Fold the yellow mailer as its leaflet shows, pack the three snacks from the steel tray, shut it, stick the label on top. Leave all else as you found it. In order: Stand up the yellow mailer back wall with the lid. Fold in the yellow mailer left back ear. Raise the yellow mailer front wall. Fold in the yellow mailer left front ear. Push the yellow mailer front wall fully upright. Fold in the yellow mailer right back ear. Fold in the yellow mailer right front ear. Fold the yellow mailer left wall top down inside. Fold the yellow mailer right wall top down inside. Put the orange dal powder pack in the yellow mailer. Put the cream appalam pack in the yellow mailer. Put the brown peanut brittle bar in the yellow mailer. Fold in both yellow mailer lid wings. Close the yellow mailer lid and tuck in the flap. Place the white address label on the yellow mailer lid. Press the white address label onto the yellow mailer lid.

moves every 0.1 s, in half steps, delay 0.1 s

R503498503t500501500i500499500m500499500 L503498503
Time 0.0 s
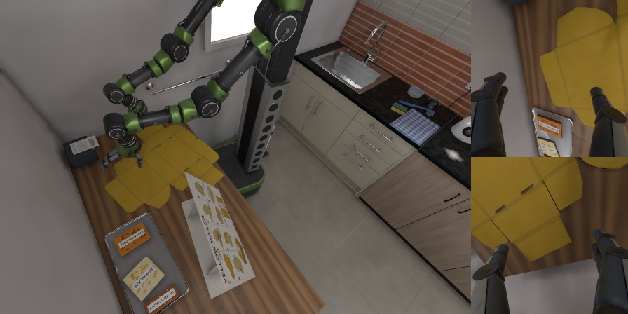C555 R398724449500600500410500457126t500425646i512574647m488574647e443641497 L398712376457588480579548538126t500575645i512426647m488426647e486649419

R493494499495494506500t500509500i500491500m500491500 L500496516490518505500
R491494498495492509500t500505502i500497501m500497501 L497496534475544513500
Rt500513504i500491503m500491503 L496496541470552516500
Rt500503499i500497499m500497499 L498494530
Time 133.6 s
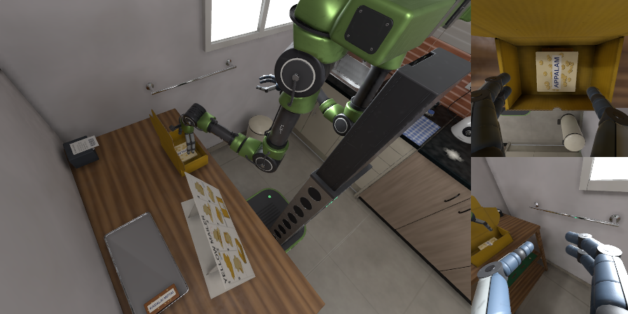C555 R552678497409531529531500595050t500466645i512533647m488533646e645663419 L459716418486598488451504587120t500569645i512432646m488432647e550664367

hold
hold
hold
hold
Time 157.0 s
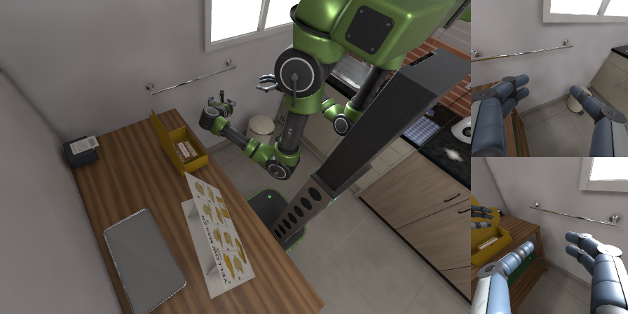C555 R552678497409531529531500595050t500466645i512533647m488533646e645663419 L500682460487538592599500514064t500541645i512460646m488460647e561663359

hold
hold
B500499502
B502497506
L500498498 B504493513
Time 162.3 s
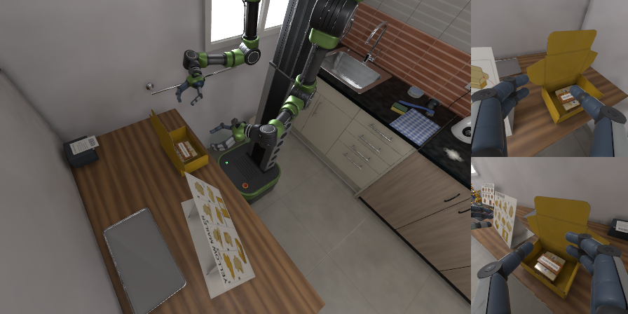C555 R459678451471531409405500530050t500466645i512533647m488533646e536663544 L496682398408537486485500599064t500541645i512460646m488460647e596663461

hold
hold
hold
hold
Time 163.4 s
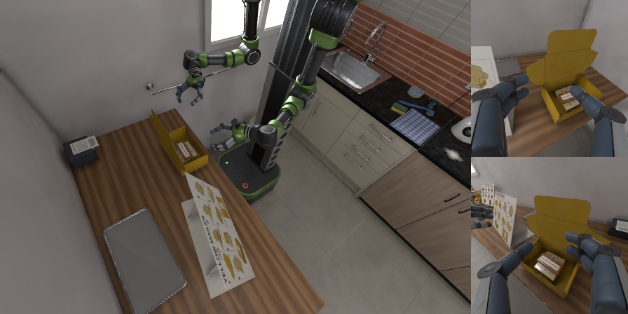C555 R459679451471531409405500530050t500466645i512533647m488533646e536664544 L495683398408537486485500599064t500541645i512460646m488460647e596664461

R501562502e500554500 L501562502e500554500
R501560502e500554500 L503562500e500554500
R503554500e500552500 L503556500e500554500
R504552502e500552500 L503552500e500552500
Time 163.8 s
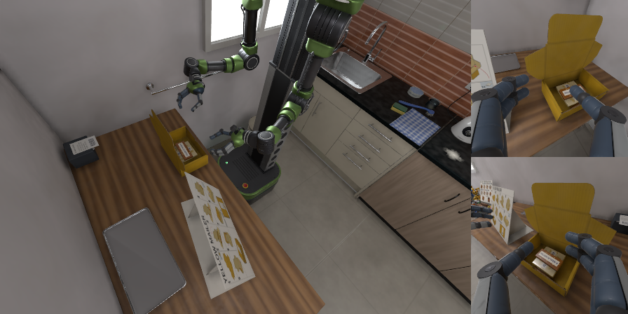C555 R459689451471531409405500530050t500466645i512533647m488533646e536672544 L495694398408537486485500599064t500541645i512460646m488460647e596673461

R504548502e500552500 L502546503e500552500
R502540503e500552500 L502538503e500552500
R501522502e500538500 Le500538500
L501508502
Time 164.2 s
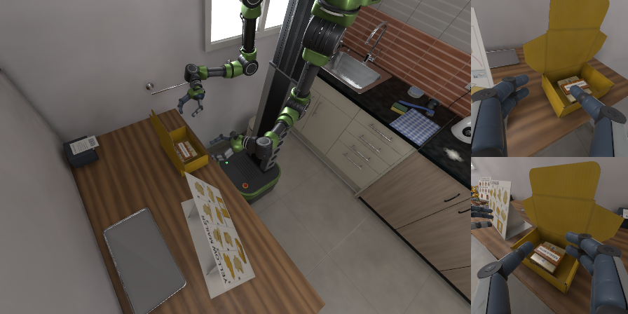C555 R459698451471531409405500530050t500466645i512533647m488533646e536681544 L496702398408537486485500599064t500541645i512460646m488460647e596681461

hold
hold
hold
hold
R465512507502506499500 L470510480500498503500t500495500i500505500m500505500
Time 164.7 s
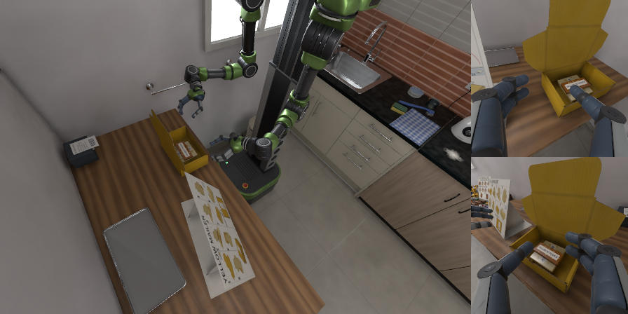C555 R459699451471531409405500530050t500466645i512533647m488533646e536684544 L496703398408537486485500599064t500541645i512460646m488460647e596684461

R427524511502514499500 L435520459
R397534514504518499500 L408526443499496506500t500495500i500505500m500505500
R387536514504520499500 L400526436499496506500t500499500i500501500m500501500
R386534513504520499500 L401520435t500495500i500503500m500504500
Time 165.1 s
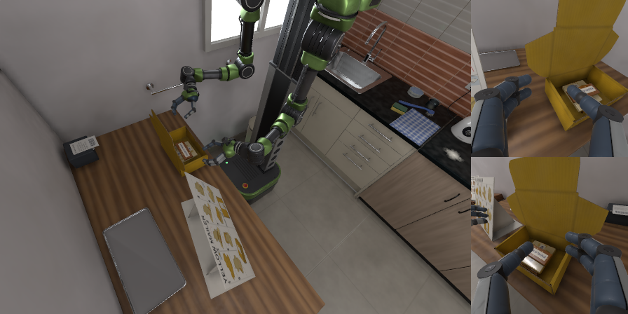C555 R447703453465532412407500537050t500466645i512533647m488533646e531685541 L485706392408535485484500599054t500536645i512464646m488465647e592685453

R389532507503520498500 L408510437t500498500m500502500
R395522488 L437502455t500496499i500503499m500504499
R401512468503510500500 L467498477t500501500i500501500m500501500
R422504462501504502500 L482498486t500501500
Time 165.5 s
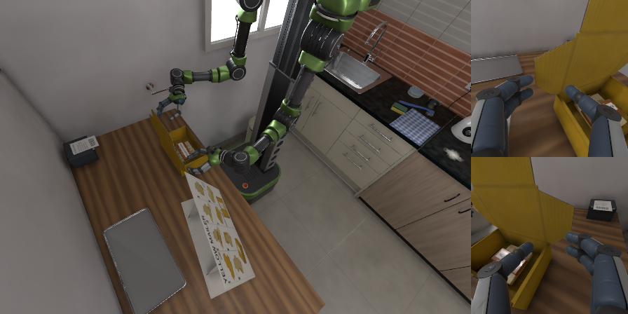C555 R427708452457534416411501546050t500466645i512533647m488533646e519685536 L470709382407534484483500599049t500533645i512467646m488467647e581684440

R444500467501500502500 L481498485500502500500
R463500475500492500500 L473498481500508500500
R472498476498486501500 L473500481500514503500
R480500480498476501500 L477500487500524503500
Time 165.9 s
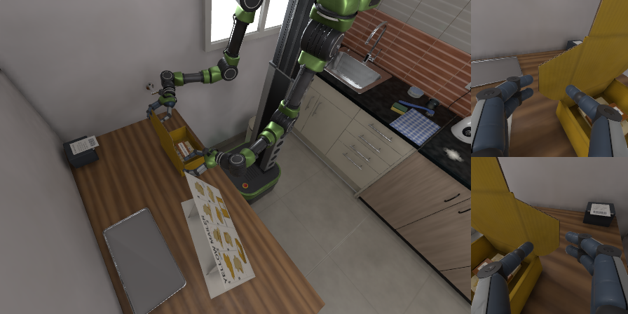C555 R417709447458534416410500544050t500466645i512533647m488533646e507684532 L467708379407534486485500599050t500534645i512467646m488467647e578684436

R489500486496468501500 L484500492500534503500
R495498491496460501500 L489498499500540503500
R499498493496460501500 L491498502501540504500
R501496494498472501500 L497498502501528504500
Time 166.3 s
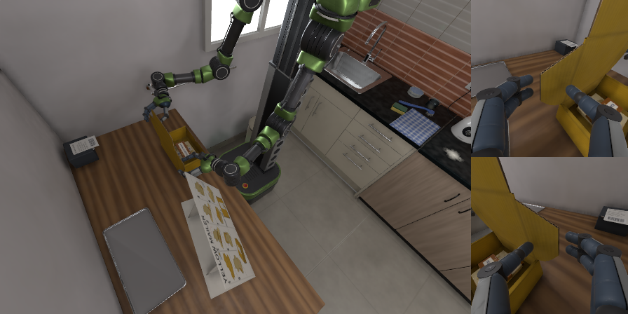C555 R416709444475531409404500527050t500466645i512533647m488533646e496681528 L463709378405532504505500600050t500534645i512467646m488467647e570680426

hold
R503496500500496500500
L502496503
R502498503
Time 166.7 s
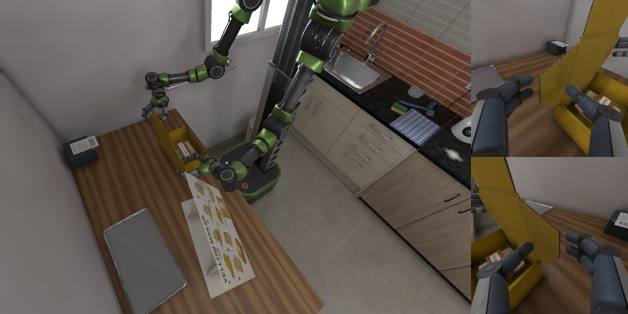C555 R416709443483531406402500518050t500466645i512533647m488533646e489678526 L463709378406530513514500599050t500534645i512467646m488467647e566678421

Rt500504500i500496500m500496500 Lt500496500i500504500m500505500
Rt500505500i500495500m500495500 L500500500t500495500i500505500
Rt500505500i500495500 Lm500506500
Rt500505500i500495500m500495500 Lt500495500i500505500m500506500
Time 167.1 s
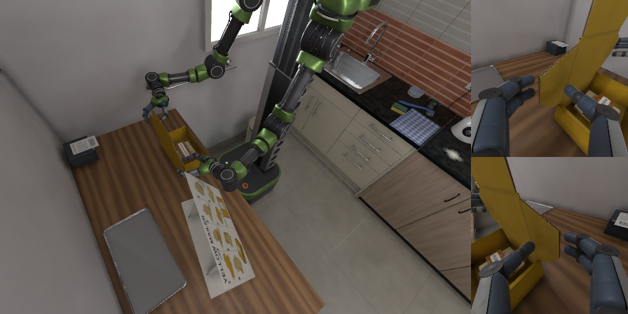C555 R416709443483531406402500518043t500469645i512529647m488530646e489678526 L463709378406531513514500599043t500531645i512470647m488471647e566678420

Rt500505500i500495500m500495500 Lt500495500i500505500m500506500
Rt500505500i500495500 Li500505500m500506500
Rt500505500i500495500m500496500 Lt500495500i500505500m500506500
Rt500505500i500495500m500496500 Lt500496500i500505500m500506500
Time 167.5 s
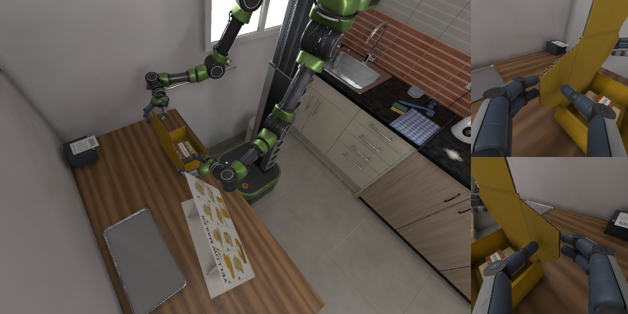C555 R416709443483531406402500518032t500475645i512524647m488525646e489678526 L463709378406531513514500599032t500526645i512475646m488477647e566678420

Rt500505500i500495500m500496500 Lt500496500i500505500m500506500
Rt500505500i500495500m500496500 Lt500496500i500505500m500506500
Rt500505500i500495500m500496500 Lt500496500i500505500m500506499
Rt500505500i500495500m500496500 Lt500496500i500505500m500506499
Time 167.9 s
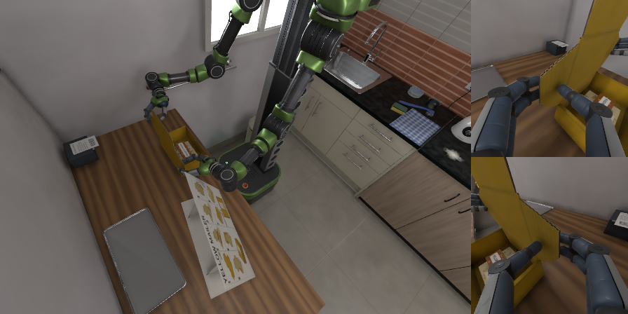C555 R416709443483531406402500518022t500481645i512519647m488520646e489678526 L463709378406531513514500599021t500521645i512481646m488484647e566678420

Rt500505500i500495500m500496500 Lt500496500i500505500m500506500
Rt500505500i500495500m500496500 Lt500496500i500505500
Rt500505500i500495500m500496500 Lt500496500i500505500m500504500
Rt500505500i500494500m500496500 Lt500501500i500505500
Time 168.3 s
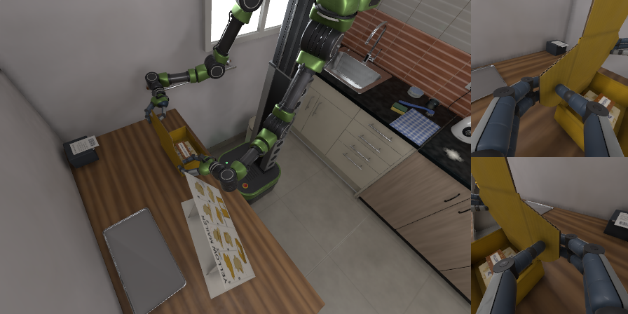C555 R416709443483531406402500518011t500486646i512513647m488516646e489678526 L463709378406531513514500599012t500517645i512486647m488489647e566678420

Rt500499500i500494500m500501500 Lt500501500i500505500m500501499
Ri500494500 Li500505500
Rt500503499i500499499m500498499 Li500505500
Rt500509497i500497498m500494498 Li500502500
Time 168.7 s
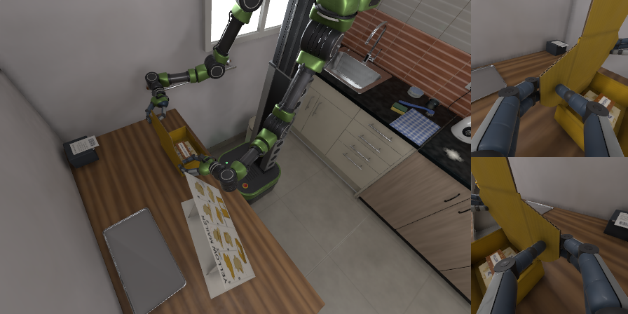C555 R416709443483531406402500518009t500486646i512508647m488516647e489678526 L463709378406531513514500599010t500518645i512492647m488490647e566678420

Rt500513495i500495496m500491497 Lt500496499i500502499m500504499
Rt500513495i500493497 Lt500492497i500504498m500507498
R502498503i500492497m500492498 L502498503t500489496i500506497m500509497
R513498507498510501500t500510496i500492497 L510498513498490501500
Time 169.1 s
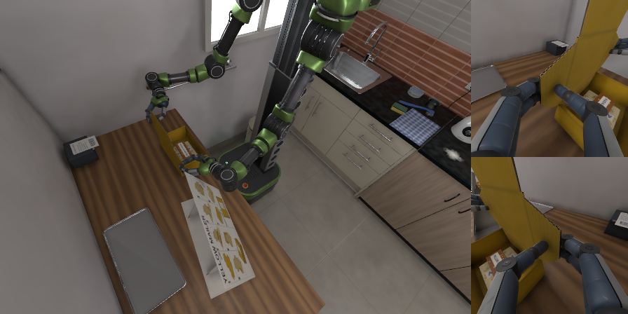C555 R416709443483531406402500518004t500490645i512508646m488514646e489678526 L463709378406531513514500599004t500515645i512495646m488491646e566678420

R525498513496520501500t500509496m500493498 L518498524500480503500i500506497m500508496
R538498516494530502500i500491496 L524500534499470506500
R545498513494536502500 L525498542501466507500m500509497
R548498506494538502500 L520498545499462506500
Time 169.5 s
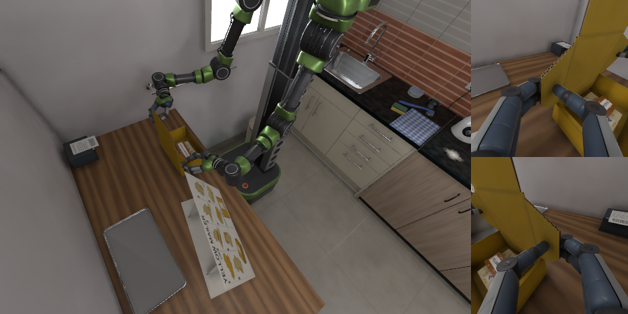C555 R419709445473529408404500529002t500492644i512508646m488514646e497681529 L465709381404529502502500600002t500512644i512496645m488491646e571681427

R547498499494540502500t500506498m500492497 L516500546499460506500m500510496
R548500493496540501500 L508502547499460506500
R547502489497542502500t500503499i500489495m500491497 L506502546499458506500t500497500i500507497
R547502486495542504500 L501502547499458506500
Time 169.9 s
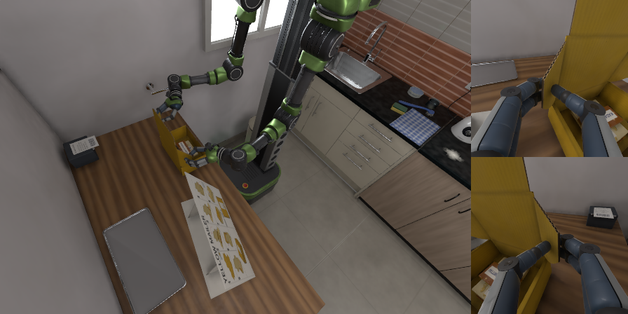C555 R426709445452527417414500550000t500494643i512509647m488512646e515685534 L467709388406526480480501598000t500510643i512495645m488493646e582685442

R546504484495542504500m500494498 L500504548499458506500t500497499i500508497m500507497
R544506481494542505500 L497506548498458507500i500507497
R542510480492542506500t500505498m500497499 L496510546497458510500t500496498m500505498
R542514483492538509500 L497514542496462511500
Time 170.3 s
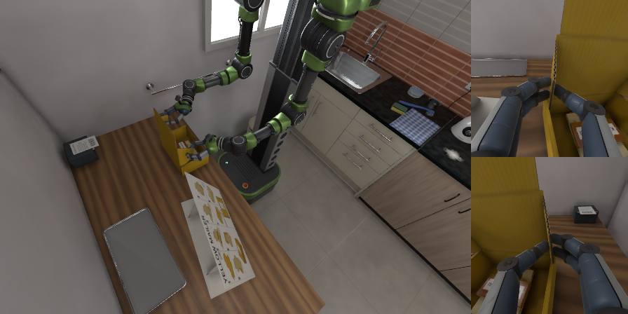C555 R433709443432524431429500570000t500493644i512508646m488509645e528685541 L467709395413523457456500590000t500511644i512495645m488495645e593685452

R541518488492532509500 L502520542494468512500
R536524497493522511500 L510526535493478511500
R531530507491514512500 L516532528491486512500
R525534513491506515500 L522536518490494510500m500503499
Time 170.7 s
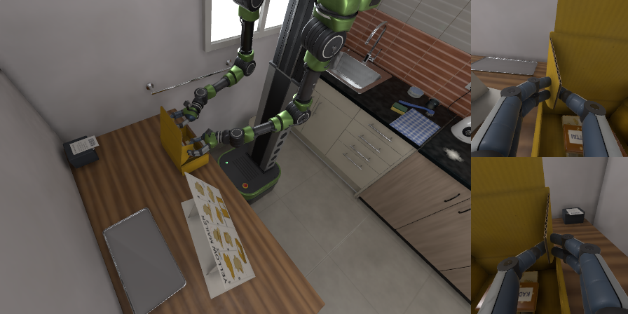C555 R438712442419516443443500582000t500492644i512508646m488509645e533684547 L468712401421516441440499580000t500512644i512495645m488496645e599684454

R521538517491502515500 L523540513489498511500
R517540515491500517500 L520540510488500514500
R514540515489500519500t500507497m500500499 L518540507487500515500
R507528509 L512530503490498513500
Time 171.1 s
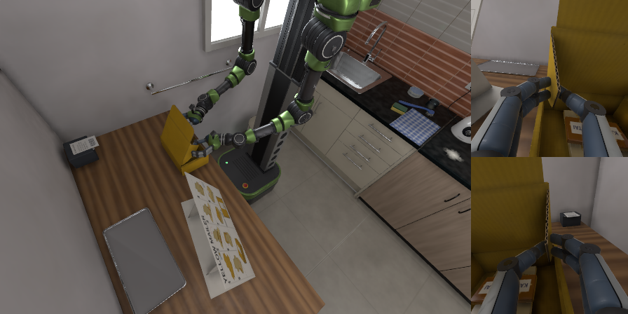C555 R442717445417505444444500583000t500492645i512508646m488508645e534684549 L472717403421505439439500579000t500512644i512495645m488496645e601684454

hold
R500506500
hold
hold
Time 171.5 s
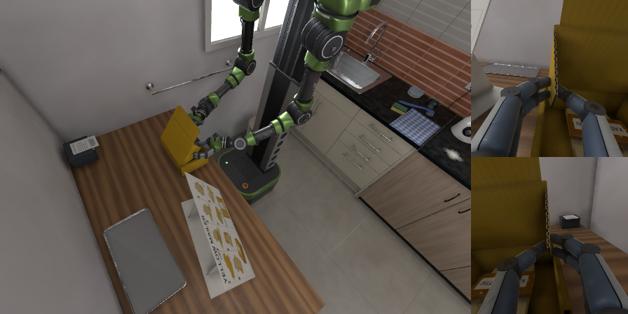C555 R443720446417500445445500583000t500492645i512508646m488509644e533684548 L473720403421500438438499579000t500512644i512495645m488496645e600684454

L500500500500500500500
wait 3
L500500500
Lt500494498i500508497m500504499
hold
hold
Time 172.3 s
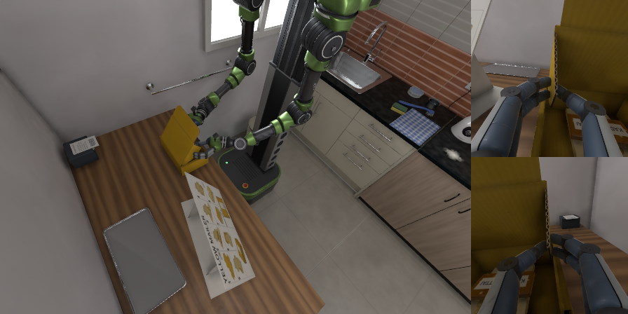C555 R442720446417500445445500583000t500492644i512508646m488509644e533684548 L473719403421500438438499579000t500512644i512496645m488496645e600684454

hold
Lt500497499i500504499m500502499
L498502501t500501500i500499500m500499500
L496504501t500502500i500498500m500498500
Lt500503500i500497500m500497500
Rm500500501 Lt500504500i500497500m500496500
Lt500509500i500488500m500486500
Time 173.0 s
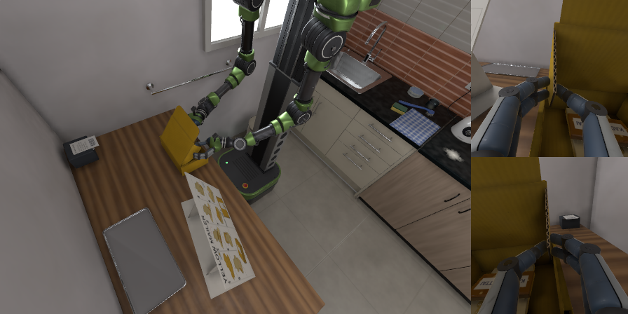C555 R442720446417500445445500583000t500492644i512508646m488509644e533684548 L473720403421500438438499579004t500514644i512492646m488493646e600684454

Rm500497499 Lt500518501i500481500m500477500
Lt500525501i500470500m500467499
Lt500528501i500468500m500468499
Lt500518500i500478500m500480500
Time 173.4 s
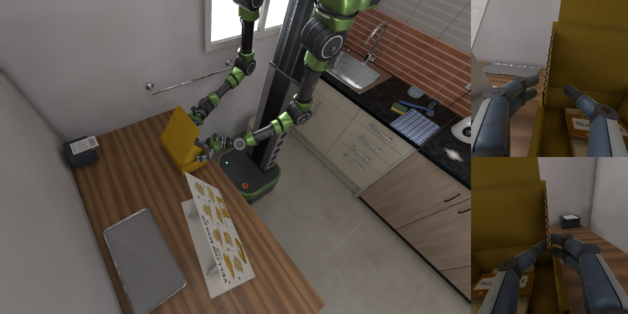C555 R442720446417500445445500583000t500492644i512508646m488508644e533684548 L473720403421500438438499579048t500534645i512470646m488468646e600684453

Lt500508500m500492501
Li500497501
hold
L503498500
hold
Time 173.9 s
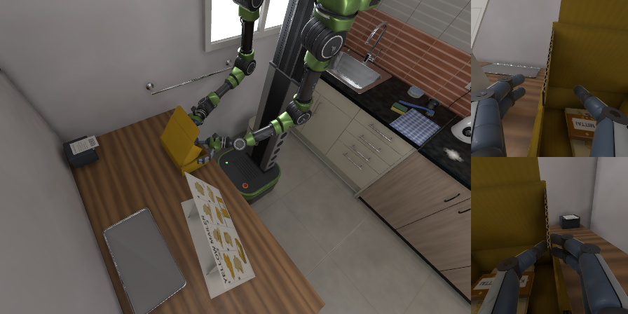C555 R442720446417500445445500583000t500492644i512508646m488508644e533684548 L473720403421500438438499579075t500547646i512454647m488454647e600684453

hold
L528498516499502498500
L570496542498502497500
L597486557489508489500
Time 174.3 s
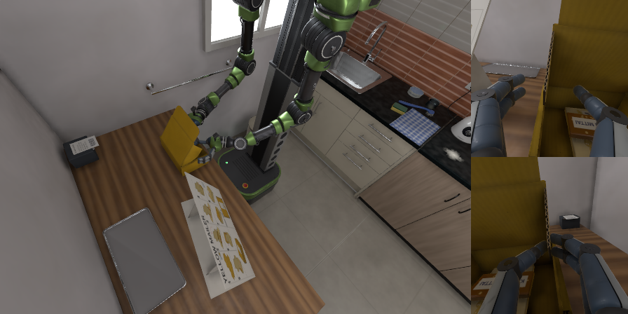C555 R442720446417500445445500583000t500492644i512508646m488508644e533684548 L475720405421500439439500579075t500547646i512454647m488455647e601684454

L598468548477514480500
L584450534467518470500
L568440523459520463500
L553434520455522459500
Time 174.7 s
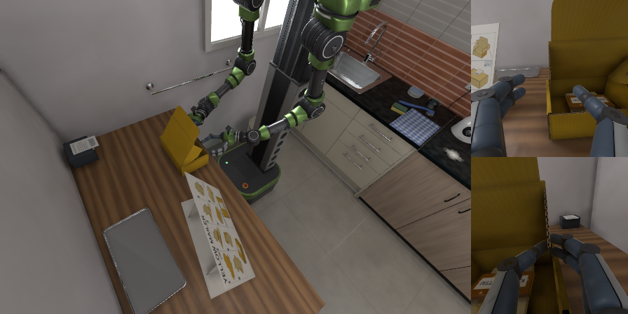C555 R442720446417500444444500583000t500492644i512508646m488508644e533684548 L490714413416502445446518582075t500547646i512454647m488455647e617680462

L537426519450524455500
L507414522443524453500
L477400526436524451500
L454388528431524450500
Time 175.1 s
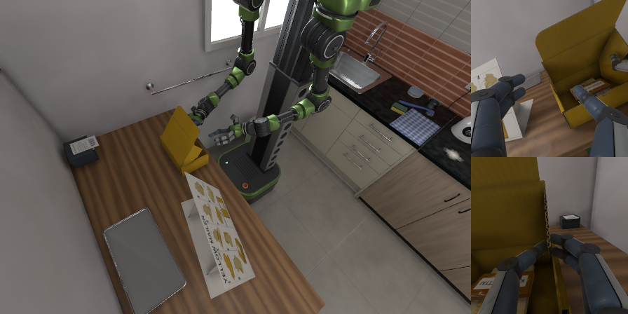C555 R442720446417500444444500583000t500492644i512508646m488508644e533684548 L495701417411510456468554578075t500547646i512454647m488455647e625675470

L442380530427524448500
L439374529424524448500
L436372529424524448500
L422386527433520453500
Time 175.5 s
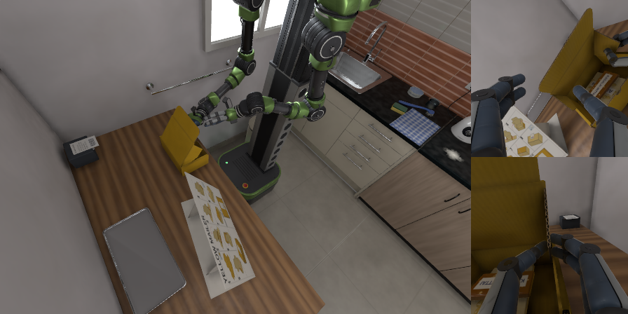C555 R442720446417500444444500583000t500492644i512508646m488508644e533684548 L485681423409520464500587549075t500547646i512454647m488455647e618680458

L404406526444516460500
L380442522464510473500
Rt500506498m500496499 L365474516481506485500
L393496509
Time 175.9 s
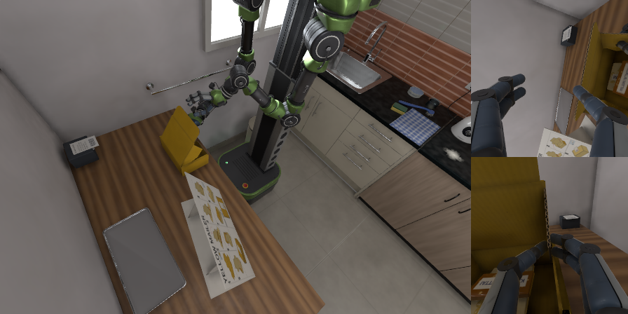C555 R442720446417500445445500583000t500492644i512508646m488508644e533684548 L468667427411529464523595520075t500547646i512454647m488455647e587685449

L440502504
hold
hold
hold
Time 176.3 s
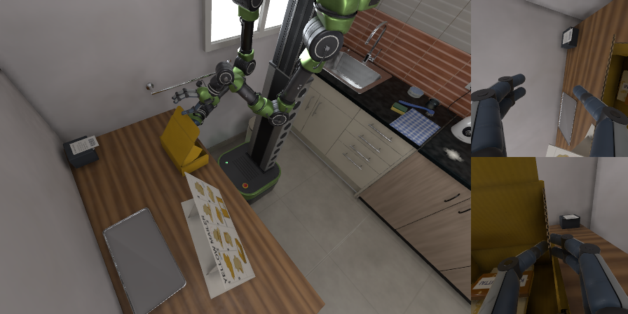C555 R442720446417500444444500583000t500492645i512507646m488508645e533684548 L457667428411530464525595518075t500547646i512454647m488455647e572684448

hold
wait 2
L504500499
hold
hold
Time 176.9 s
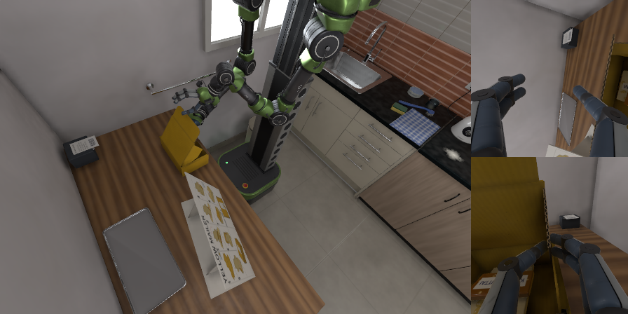C555 R442720446417500444444500583000t500492645i512507646m488508645e533684548 L457667428411530464525595518075t500547646i512454647m488455647e572684448

hold
L506522501t500498500i500502500m500502500
L512546503t500489500i500510500m500511500
Ri500491496m500496497 L520564510503500498500t500488500i500511500m500512500
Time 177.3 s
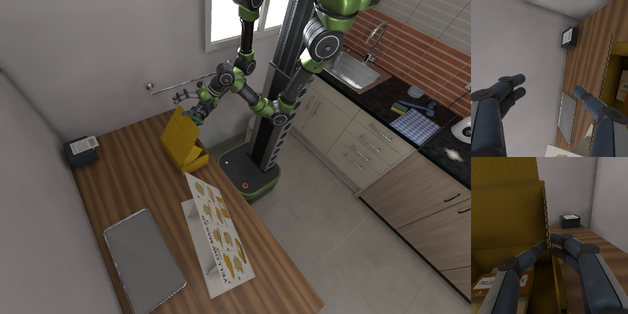C555 R442720446417500444444500583000t500492645i512507646m488508645e533684548 L458669428411530464525595518073t500546646i512455647m488455647e573684448

L527562515504500495500t500488500i500511500m500512500
L530562520505500491500t500489500i500512500m500512500
L529564518509500488500t500496501i500511500m500505500
L520570512512500483500t500498501i500506500m500506500
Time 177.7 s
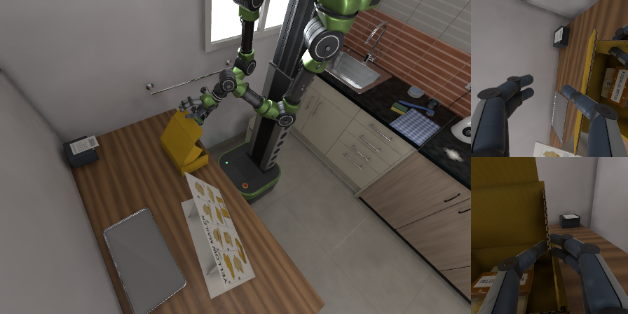C555 R443720446417500444444500583000t500492645i512507646m488508644e533684548 L462679430413534465528594521040t500526645i512469647m488470647e581685449

L509574505517500477500t500501500i500502499m500502499
L492574493524500469500t500502501i500502500m500504500
L477572483531500461500t500503501
L464568473537500453500t500504501i500502500m500502500
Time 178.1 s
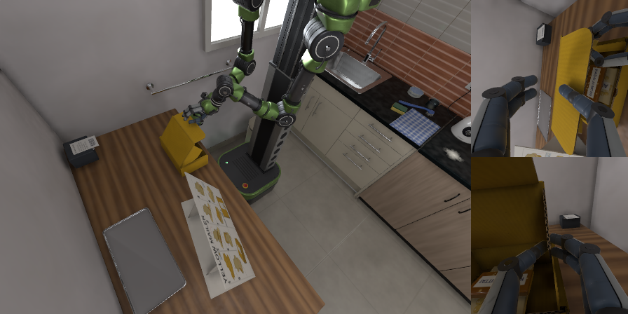C555 R442720446417500444444500583000t500492645i512507646m488508644e533684548 L463691431419550470541586531033t500524645i512473647m488473647e581685448

L459560466538500451500
L469542473529500462500t500508502
L483522485t500510502
Lt500508502
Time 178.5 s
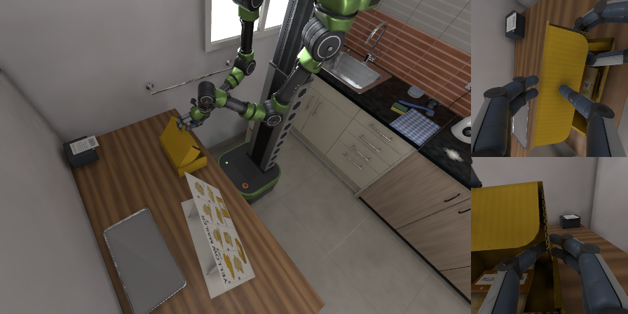C555 R442720445417500444444500583000t500492645i512507645m488508644e533684548 L458701427434573482560565546033t500525645i512475647m488474647e563681444

hold
L502500499500500500500
Lt500501500
Lt500497500i500502500
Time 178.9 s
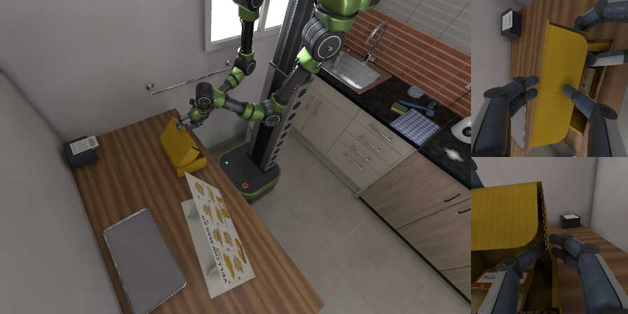C555 R442720446417500444444500583000t500492645i512507645m488508644e533684548 L458701426435574483561564547038t500530646i512475647m488474647e561681443

L499504498500502500500t500495498i500503499m500502499
L498508497498504501500t500492498i500505499m500505499
L495510496498504501500t500489497i500507498m500507498
Rt500507497i500492498 L495512496498504501500
